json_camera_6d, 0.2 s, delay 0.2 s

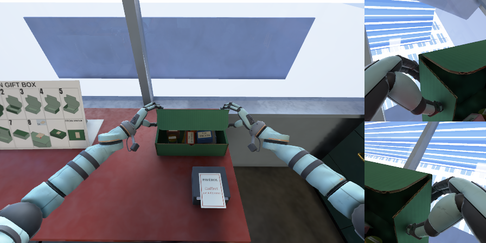R 172 -21 657, -73 -1 68, -16 -97 -19, 53, tips 13 7 104, 18 72 105, 3 72 105. L -95 -23 656, 74 -1 68, -16 97 19, 49, tips 12 -9 104, 18 -72 105, 4 -69 105. Base. Head 0 39. Camera 1408, 0 -72 -70
{"right": {"position": [0.172, -0.021, 0.657], "rotation": [-0.662, 0.248, -0.708, -0.163, -0.969, -0.187], "gripper": 0.053, "thumb": [0.013, 0.007, 0.104], "index": [0.018, 0.072, 0.105], "middle": [0.003, 0.072, 0.105]}, "left": {"position": [-0.095, -0.023, 0.656], "rotation": [0.657, 0.245, -0.713, -0.160, 0.969, 0.186], "gripper": 0.049, "thumb": [0.012, -0.009, 0.104], "index": [0.018, -0.072, 0.105], "middle": [0.004, -0.069, 0.105]}, "base": [0.000, 0.000, 0.000], "head": [-0.001, 0.681]}

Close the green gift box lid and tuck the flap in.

{"right": {"position": [0.171, -0.004, 0.663], "rotation": [-0.659, 0.306, -0.687, -0.157, -0.949, -0.272], "gripper": 0.052, "thumb": [0.014, 0.007, 0.104], "index": [0.018, 0.072, 0.105], "middle": [0.003, 0.072, 0.105]}, "left": {"position": [-0.094, -0.005, 0.662], "rotation": [0.656, 0.306, -0.690, -0.157, 0.950, 0.272], "gripper": 0.048, "thumb": [0.013, -0.009, 0.104], "index": [0.018, -0.071, 0.105], "middle": [0.004, -0.068, 0.105]}, "base": [0.000, 0.000, 0.000], "head": [0.000, 0.680]}
